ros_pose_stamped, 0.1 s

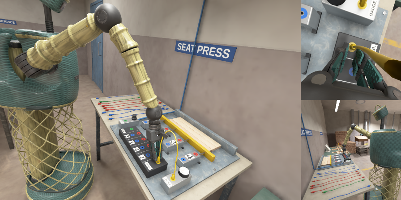R 796 -453 86, 16 -28 -95, -86 -52 0, 21. Base. Camera 688 -1067 649, 6 92 -38, 99 -1 12
pose: {position: {x: 0.7961, y: -0.4526, z: 0.0859}, orientation: {x: 0.859, y: -0.485, z: 0.141, w: 0.082}}
gripper: {position: 0.0211}
base: {forward: 0.0000, left: 0.0000, turn_left: 0.000}

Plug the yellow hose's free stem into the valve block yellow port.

pose: {position: {x: 0.7976, y: -0.4547, z: 0.0925}, orientation: {x: 0.863, y: -0.488, z: 0.112, w: 0.066}}
